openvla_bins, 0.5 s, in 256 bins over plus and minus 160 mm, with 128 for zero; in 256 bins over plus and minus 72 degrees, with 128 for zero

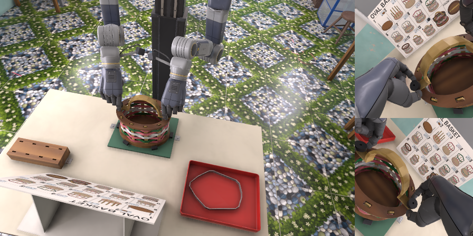R -214 -53 882, -7 62 78, 10 78 -62, 14, tips 13 27 124, 15 68 125, 7 44 64, -10 41 57, -22 41 52. L -35 -19 870, -8 62 78, 24 -74 62, 11, tips 15 -29 124, 15 -67 125, 7 -44 63, -10 -43 56, -22 -42 51. Base. Camera 813, 7 -63 -77

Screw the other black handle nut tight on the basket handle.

127 128 127 131 93 85 0 130 137 126 130 119 126 128 128 133 128 128 132 129 127 132 127 128 128 132 93 87 0 128 119 125 130 135 126 127 128 133 128 130 132 129 130 130 128 128 128
